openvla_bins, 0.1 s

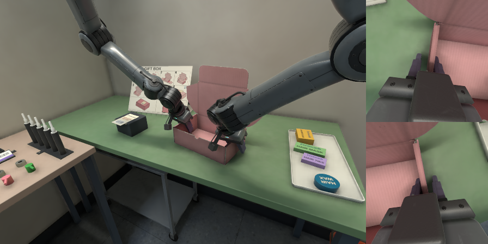R 215 100 709, 46 62 63, 73 14 -67, 28. L 21 27 866, 33 58 75, 74 33 -58, 30. Base. Camera 445, -7 -89 -44

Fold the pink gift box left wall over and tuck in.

128 128 128 128 128 128 75 128 128 128 128 128 128 72 128 128 128
